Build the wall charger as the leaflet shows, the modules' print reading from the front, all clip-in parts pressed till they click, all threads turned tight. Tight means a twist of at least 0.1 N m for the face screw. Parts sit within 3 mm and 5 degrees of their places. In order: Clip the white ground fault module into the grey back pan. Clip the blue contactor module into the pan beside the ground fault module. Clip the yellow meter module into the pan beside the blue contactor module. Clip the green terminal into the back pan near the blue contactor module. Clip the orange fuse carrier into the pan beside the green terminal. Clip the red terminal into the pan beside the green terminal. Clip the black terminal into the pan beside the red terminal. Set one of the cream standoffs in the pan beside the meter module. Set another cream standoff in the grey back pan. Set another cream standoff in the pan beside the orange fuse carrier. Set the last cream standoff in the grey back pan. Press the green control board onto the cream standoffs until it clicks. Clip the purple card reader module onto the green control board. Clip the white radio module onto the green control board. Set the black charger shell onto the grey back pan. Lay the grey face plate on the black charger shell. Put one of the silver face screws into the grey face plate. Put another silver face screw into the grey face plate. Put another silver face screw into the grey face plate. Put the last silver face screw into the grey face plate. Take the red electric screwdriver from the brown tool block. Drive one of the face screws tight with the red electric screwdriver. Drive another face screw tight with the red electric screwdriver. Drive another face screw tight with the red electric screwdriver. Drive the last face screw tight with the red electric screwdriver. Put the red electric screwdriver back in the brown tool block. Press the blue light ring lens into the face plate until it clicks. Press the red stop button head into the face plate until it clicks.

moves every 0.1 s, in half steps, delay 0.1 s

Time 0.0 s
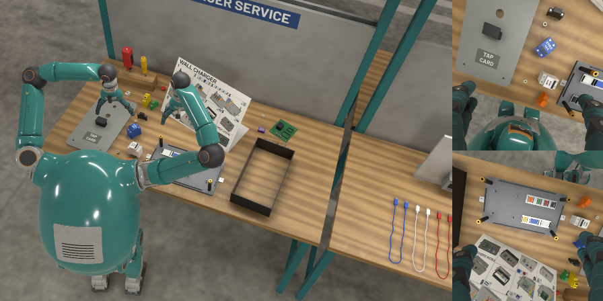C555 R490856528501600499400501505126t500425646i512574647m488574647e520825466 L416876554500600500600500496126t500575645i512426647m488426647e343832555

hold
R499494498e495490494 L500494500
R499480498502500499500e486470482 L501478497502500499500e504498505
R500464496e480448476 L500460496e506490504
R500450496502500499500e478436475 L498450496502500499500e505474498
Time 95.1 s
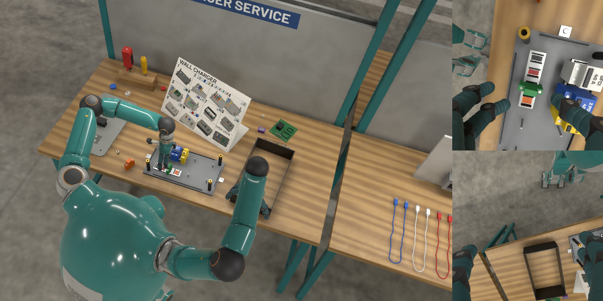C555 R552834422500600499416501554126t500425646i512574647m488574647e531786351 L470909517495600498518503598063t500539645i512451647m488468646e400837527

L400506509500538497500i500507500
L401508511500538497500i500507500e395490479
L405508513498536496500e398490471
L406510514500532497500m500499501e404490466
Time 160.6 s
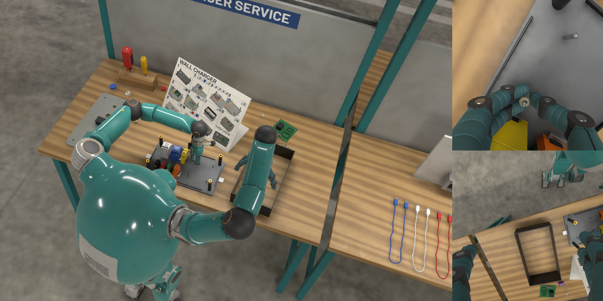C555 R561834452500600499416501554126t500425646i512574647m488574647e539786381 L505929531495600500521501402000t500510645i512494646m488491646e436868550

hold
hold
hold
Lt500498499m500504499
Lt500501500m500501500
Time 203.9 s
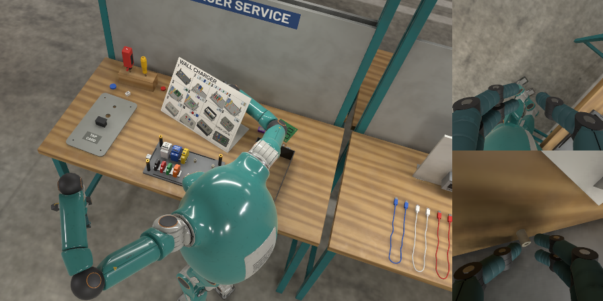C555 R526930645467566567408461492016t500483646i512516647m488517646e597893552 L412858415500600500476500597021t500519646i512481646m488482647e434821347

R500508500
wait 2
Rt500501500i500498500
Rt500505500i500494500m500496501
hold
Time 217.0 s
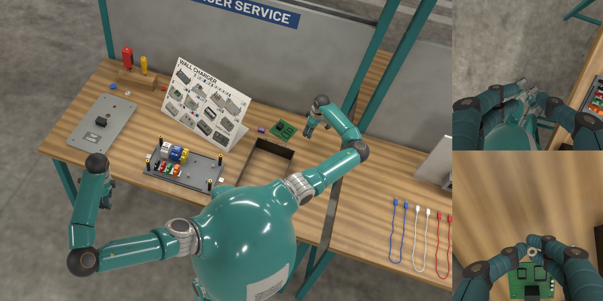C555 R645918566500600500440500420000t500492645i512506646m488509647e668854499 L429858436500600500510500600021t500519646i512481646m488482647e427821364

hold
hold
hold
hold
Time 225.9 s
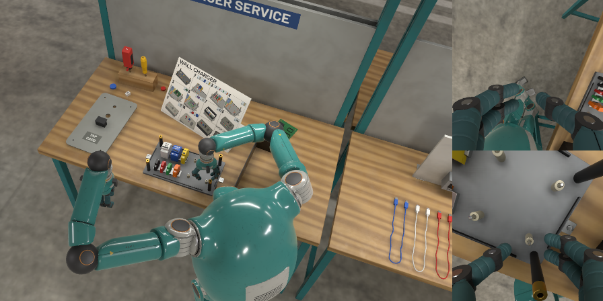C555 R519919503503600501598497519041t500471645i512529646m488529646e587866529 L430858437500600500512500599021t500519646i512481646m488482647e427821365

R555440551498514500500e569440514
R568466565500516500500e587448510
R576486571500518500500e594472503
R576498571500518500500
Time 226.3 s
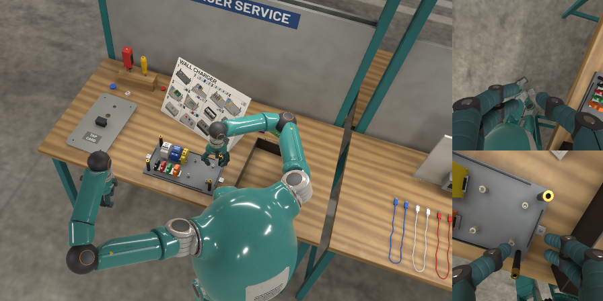C555 R530905514502600501600498508041t500471645i512529646m488529646e601854532 L430858437500600500512500599021t500519646i512481646m488482647e427821365

R576500571500518500500
R578498574500520500500
R578500574500522500500
R578500574500522500500
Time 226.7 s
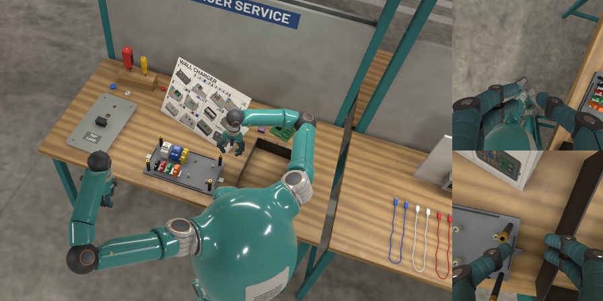C555 R547905530502600500600498493041t500471645i512529646m488529646e620852530 L430858437500600500512500599021t500519646i512481646m488482647e427821365

R576500571502522500500
R576500571502522500500
R578500572500522500500
R578500574500522500500
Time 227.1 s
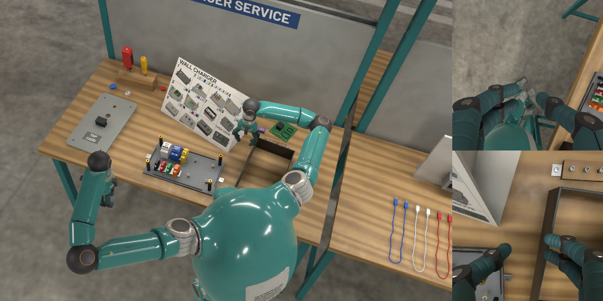C555 R564905546501600500597499477041t500471645i512529646m488529646e635849525 L430858437500600500512500599021t500519646i512481646m488482647e427821365

R576500573502522500500
R576500571502522500500
R578500572500520500500
R578500572500518500500
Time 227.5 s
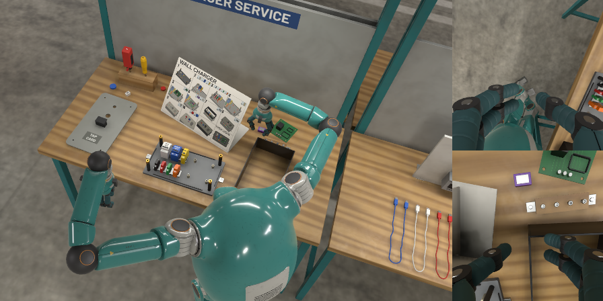C555 R581905562501600500592499460041t500471645i512529646m488529646e643847521 L430858437500600500512500599021t500519646i512481646m488482647e427821365

R578500572502518500500
R576500571502518500500
R574512571502516500500
R570530567502514498500
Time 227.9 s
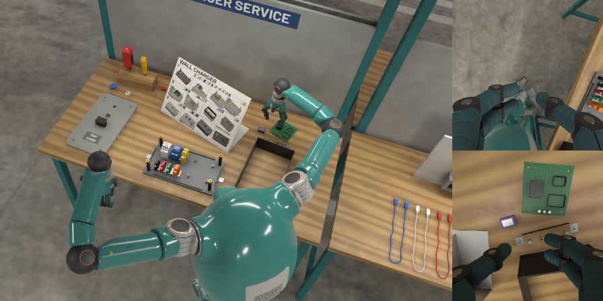C555 R598905578500600499585500448041t500471645i512529646m488529646e644847520 L430858437500600500512500599021t500519646i512481646m488482647e427821365

R557548554502514498500
R535562533500510500500
R517560516500506500500
R506544505502504498500
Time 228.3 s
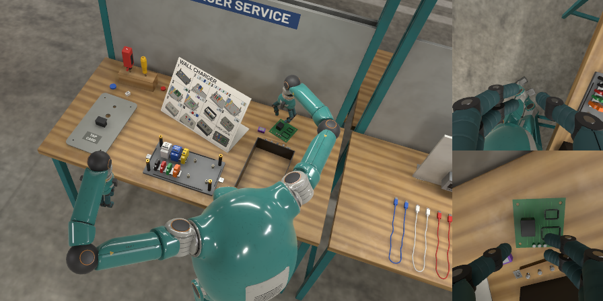C555 R610914590500600499580500440041t500471645i512529646m488528646e641852522 L430858437500600500512500599021t500519646i512481646m488482647e427821366

R502524500
R500510500
hold
hold
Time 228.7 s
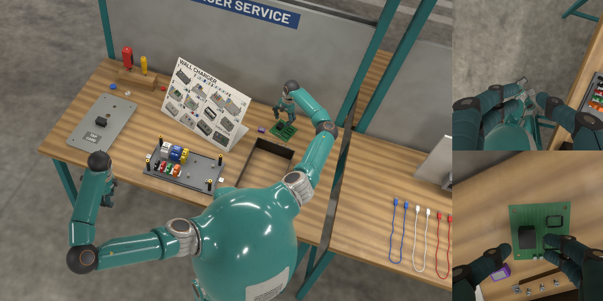C555 R611921590501600500579500438041t500471645i512529646m488529646e641855522 L430858437500600500512500599021t500519646i512481646m488482647e427821365

hold
R498512500
R498526498500500502500
R500538498
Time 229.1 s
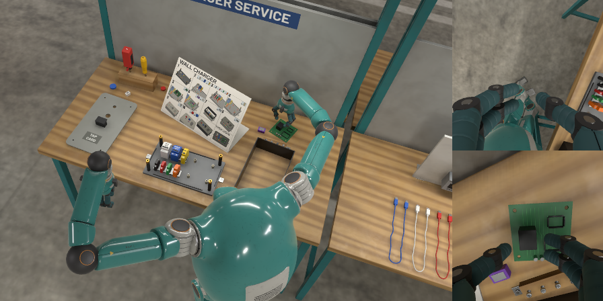C555 R611923590501600500579500439041t500471645i512529646m488528646e640856522 L430858437500600500512500599021t500519646i512481646m488482647e427821366

R500540500500498502500
R498534500
R500522500
R500510500
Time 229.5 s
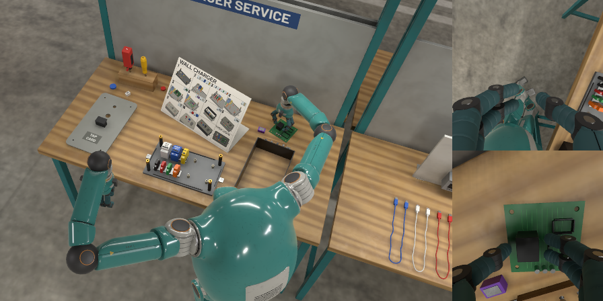C555 R611930590499600500579500439041t500471645i512529646m488528646e640859522 L430858437500600500512500599021t500519646i512481646m488482647e427821366

hold
R500500500
hold
Rt500504500i500497500m500496500
Rt500512500i500489500m500489500
Rm500489500
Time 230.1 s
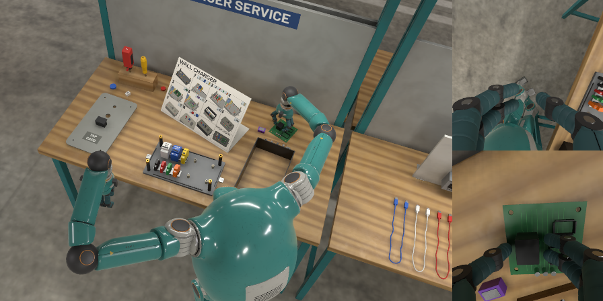C555 R611931590499600500579500439038t500472645i512528646m488527646e640860522 L430858437500600500512500599021t500519646i512481646m488482647e427821366

Rt500511500i500489500m500489500
Rt500499500i500499500m500501500
Rt500517493i500489496m500488495
Rt500533481i500476489m500475488
Rt500543471i500467483m500465482
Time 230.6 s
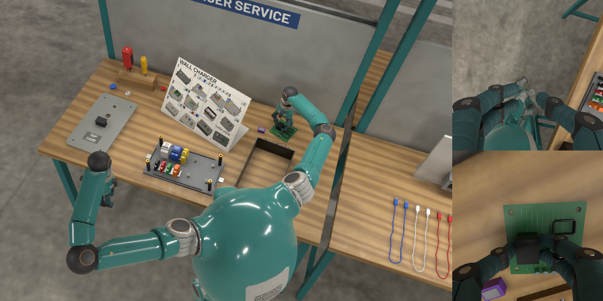C555 R611931590499600500579500439024t500479646i512521647m488520647e640860522 L430858437500600500512500599021t500519646i512481646m488482647e427821366

Rm500466483
Ri500467484
R500498500t500540473i500467483
R498482498
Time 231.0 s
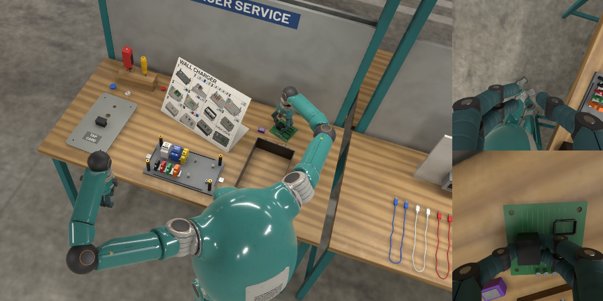C555 R611931590499600500579500439021t500482644i512520646m488520646e640860522 L430858437500600500512500599021t500519646i512481646m488482647e427821366

R497460492
R490436473e527456486
R482420452
R478416440498498500500
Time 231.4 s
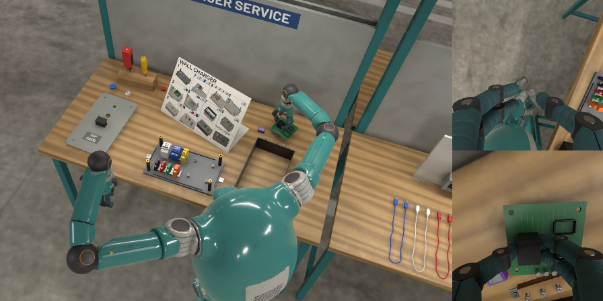C555 R610923587499600500579501439021t500482644i512520646m488520646e643855521 L430858437500600500512500599021t500519646i512481646m488482647e427821365

R468424435498496500500
R452438431498494500500
R438452430498492500500
R426470429500492500500
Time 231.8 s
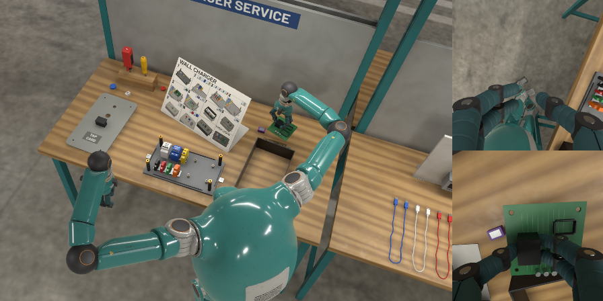C555 R603907573500600500581500441021t500482644i512520646m488520646e650845516 L430858437500600500512500599021t500519646i512481646m488482647e427821366

R420486430500494500500
R414496434498492500500
R414498436498492500500
R414500434498492500500
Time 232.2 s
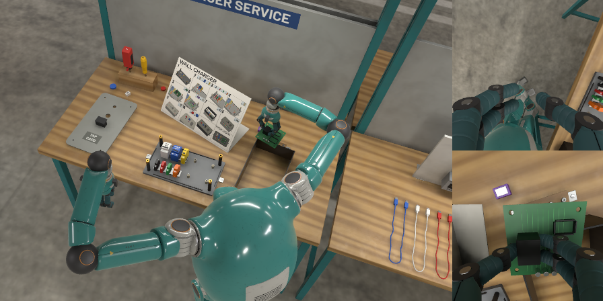C555 R585903558500600500584500446021t500482644i512520646m488520646e648844517 L430858437500600500512500599021t500519646i512481646m488482647e427821366

R414500434498490502500
R416500434498490502500
R414500434500490500500
R414500434500490500500e431510532
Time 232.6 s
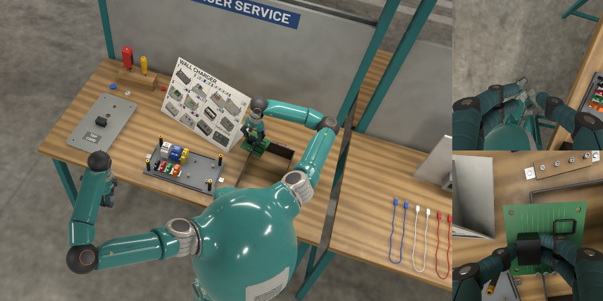C555 R567903543500600500588500452021t500482644i512520646m488520646e638848523 L430858437500600500512500599021t500519646i512481646m488482647e427821366

R414500436498492500500
R414498436498492500500
R414498434500490500500t500539474i500466482m500465482
R411500439500492500500
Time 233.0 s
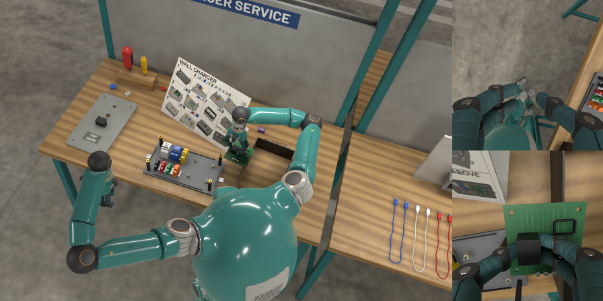C555 R547903529500600500591499458021t500482644i512520646m488520646e621851530 L430858437500600500512500599021t500519646i512481646m488482647e427821366

R406500449498492500500
R401500465498492500500
R397502480500494502500
R400514501500494502500
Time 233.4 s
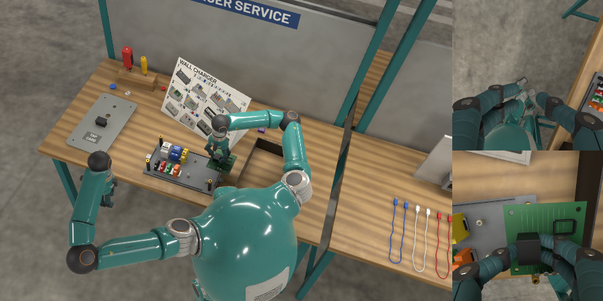C555 R527903517501600499593499464021t500482644i512520646m488520646e599853532 L430858437500600500512500599021t500519646i512481646m488482647e427821366

R408530514500494500500
R438552514500496500500
R471566509502496502500
R494558503
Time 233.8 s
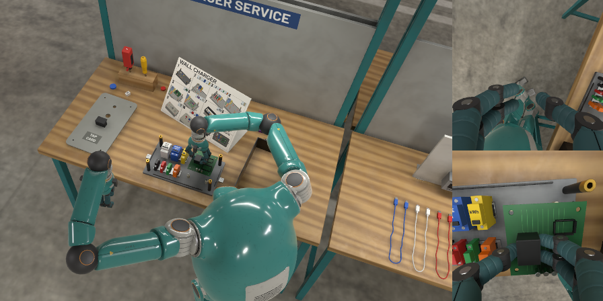C555 R508909518501600499595499468021t500482644i512520646m488520646e581857530 L430858437500600500512500599021t500519646i512481646m488482647e427821366

R500536500
R500516500
R500504500
hold
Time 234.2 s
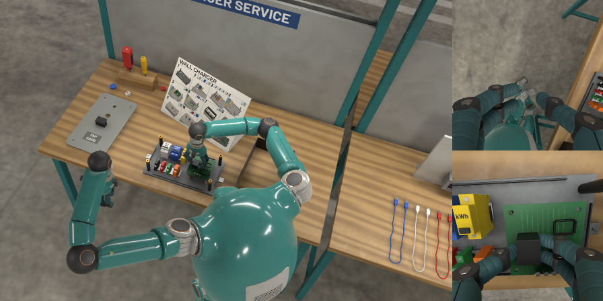C555 R507918519500600500595500469021t500482644i512520646m488520646e580861529 L430858437500600500512500599021t500519646i512481646m488482647e427821365

hold
hold
R500502500
R500506500498500498500
R500508500498500496500
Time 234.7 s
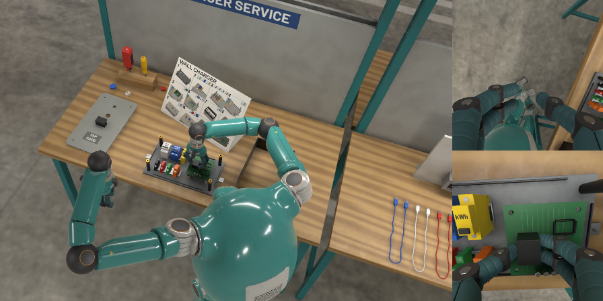C555 R507919519500600500595500469021t500482644i512520646m488520646e581861529 L430858437500600500512500599021t500519646i512481646m488482647e427821365

R502508500
R500508500
R500508500498500500500
R500508500
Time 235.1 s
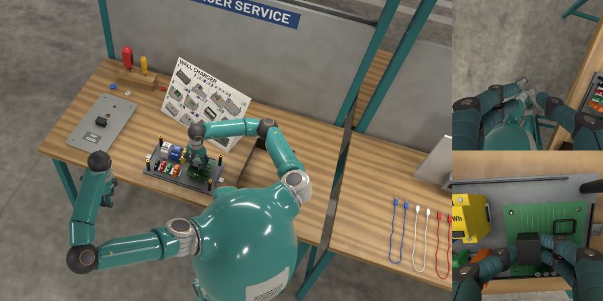C555 R507921519502600499595498469021t500482644i512520646m488520646e580862529 L430858437500600500512500599021t500519646i512481646m488482647e427821366

R500508500
R500510500
R500510500
R500510500
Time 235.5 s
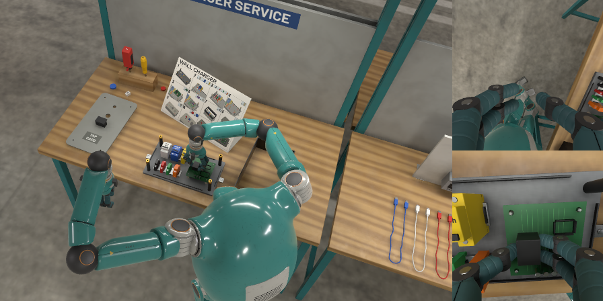C555 R507923519502600498595498469021t500482644i512520646m488520646e580864528 L430858437500600500512500599021t500519646i512481646m488482647e427821366

R502510500
R502514500t500539475
R502518500
R502520500
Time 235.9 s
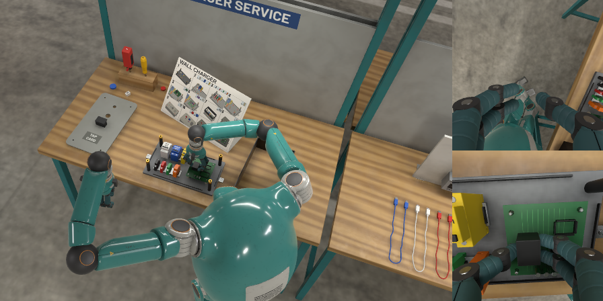C555 R507923519502600498595498469021t500482644i512520646m488520646e580864528 L430858437500600500512500599021t500519646i512481646m488482647e427821366

R502524500
R502528500t500540473i500467484m500466483
R502530500
R500500502 L498500504
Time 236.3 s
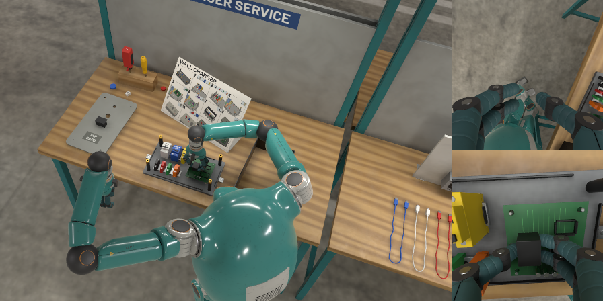C555 R507924519502600499595498469020t500483644i512520645m488520646e580864528 L430858437500600500512500599021t500519646i512481646m488482647e427821366

R502500500
hold
hold
L502500498
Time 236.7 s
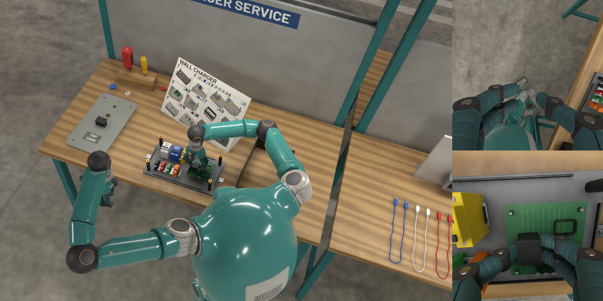C555 R507923519502600498595497469021t500483644i512520646m488520646e579864528 L430858437500600500512500599021t500519646i512481646m488482647e427821366

hold
Rt500524489i500480493m500480493
R504502500t500502500i500498500m500498500
Rt500499500i500501500m500501500
R504504498t500498500i500503500m500503500
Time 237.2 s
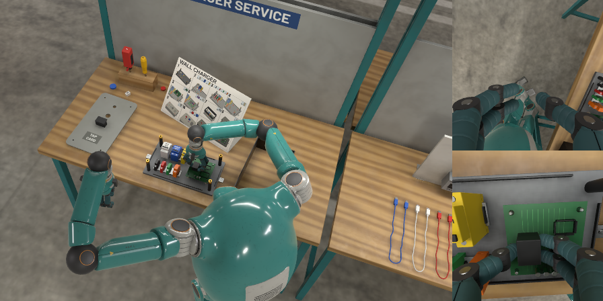C555 R507923519502600498595497469022t500481644i512521646m488521646e580864528 L430858437500600500512500599021t500519646i512481646m488482647e427821365

R504496498t500498499i500504500m500504500
R504478498t500498499
R508452501500504500500i500501500
R518426502500510500500
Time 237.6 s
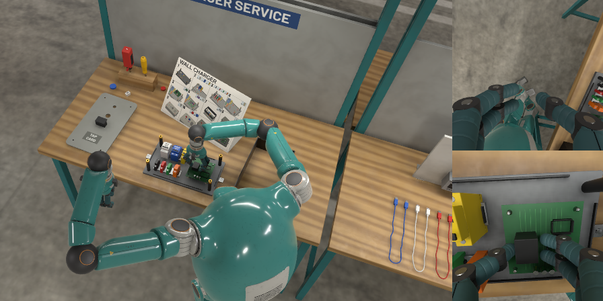C555 R507922518502600498595497469031t500476644i512524646m488524646e580863529 L430859437500600500512500599021t500519646i512481646m488482647e427821366

R540424504500518500500t500499500i500501500
R570444506500524500500t500497501m500501500
R594470509500528500500
R602488509500532500500t500497501i500501500m500501500
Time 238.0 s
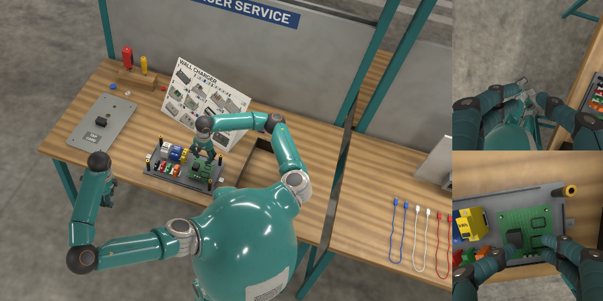C555 R517907519501600499590498457032t500476644i512525646m488525646e589855531 L430858437500600500512500599021t500519646i512481646m488482647e427821365

R604496510500534500500t500498501
R604500510500536500500
R605500512498540498500
R603500514498540498500
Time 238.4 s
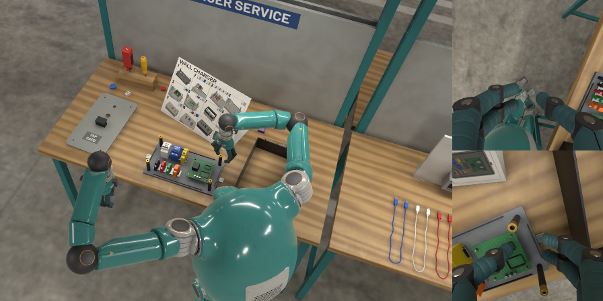C555 R539905522500600499576499435036t500473645i512526646m488526646e613854532 L430858437500600500512500599021t500519646i512481646m488482647e427821365

R600500521500542500500
R595502535500542500500
R587500554500542500500
R572500573500544500500
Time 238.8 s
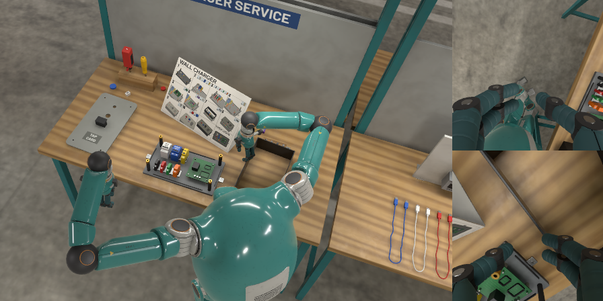C555 R562905527500600499552499415036t500473645i512526646m488526646e636850525 L430858437500600500512500599021t500519646i512481646m488482647e427821365

R556500586500544498500
R545502595500542498500
R539500598502540498500
R535500598502540500500
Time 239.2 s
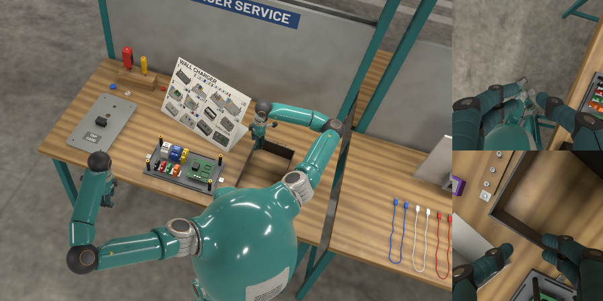C555 R575905545500600499521499402036t500473645i512526646m488526646e645847520 L430858437500600500512500599021t500519646i512481646m488482647e427821365

R533502597502538500500
R535504598502536498500
R531518593502534498500
R528542585502530500500
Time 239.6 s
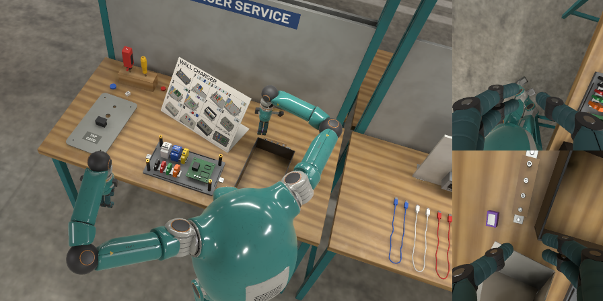C555 R583905567500600499492499400036t500473645i512526646m488526646e642849522 L430858437500600500512500599021t500519646i512481646m488482647e427821365

R522562564502526500500
R512572539502520498500
R504564518502514498500
R501546506
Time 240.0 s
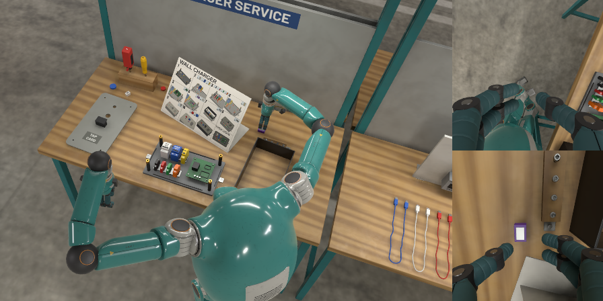C555 R587917581500600500472500404036t500473645i512526646m488526646e636855525 L430858437500600500512500599021t500519646i512481646m488482647e427821365

R500528502502502500500
hold
hold
hold
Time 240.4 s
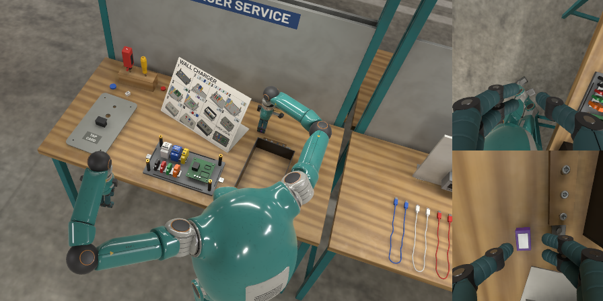C555 R587924582500600501469501405036t500473645i512526646m488526646e635858525 L430858437500600500512500599021t500519646i512481646m488482647e427821365

R499518506
R499536512498500500500
R499540510
R499530506
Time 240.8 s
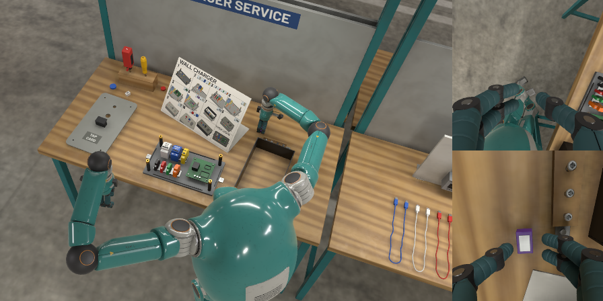C555 R587928583500600500469500405036t500473645i512526646m488526646e633860525 L430858437500600500512500599021t500519646i512481646m488482647e427821365

R500516500
hold
hold
hold
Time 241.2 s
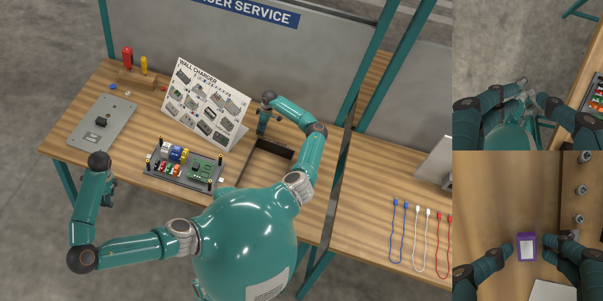C555 R587932584500600500469500405036t500473645i512526646m488526646e632862525 L430858437500600500512500599021t500519646i512481646m488482647e427821365

Rt500508500i500493500m500492500
Rt500512500i500489500m500488500
Rt500512500i500489500m500488500
Rt500504499i500498500m500497499
Rt500519491i500486495m500486494
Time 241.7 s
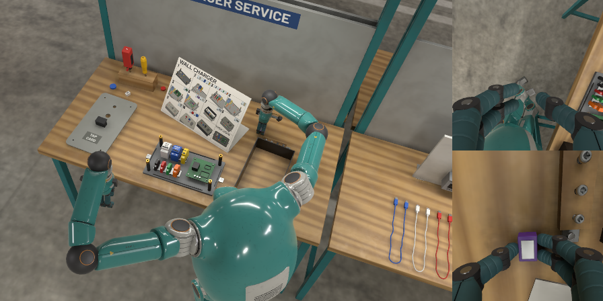C555 R587932584500600500469500405020t500481646i512519647m488518647e632862525 L430858437500600500512500599021t500519646i512481646m488482647e427821365

Rt500534479i500474487m500473486
Rt500540472i500467482m500467482
hold
Rt500539473i500466482m500465481
